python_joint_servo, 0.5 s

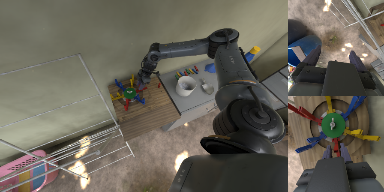R joints 81 72 -103 96 -52 6 56, 477 -397 162, 18 29 -94, 85 -53 0, 30. L joints 167 46 -126 128 -82 53 159, 320 250 554, 0 0 -100, 0 -100 0, 94. Torso joints 529. Base. Head -55 62. Camera 197 -53 836, 27 -39 -88, -82 -58 0
right.servo_j([1.418, 1.258, -1.802, 1.682, -0.910, 0.113, 0.975])
right.gripper.move(0.030)
left.servo_j([2.916, 0.800, -2.200, 2.238, -1.436, 0.930, 2.774])
left.gripper.move(0.094)
torso.move(0.529)
base.move(0.000, 0.000, 0.000)
head.move(-0.956, 1.077)

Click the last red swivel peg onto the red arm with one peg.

right.servo_j([1.473, 1.298, -1.761, 1.724, -1.001, 0.129, 0.985])
left.servo_j([2.916, 0.800, -2.200, 2.239, -1.436, 0.930, 2.775])
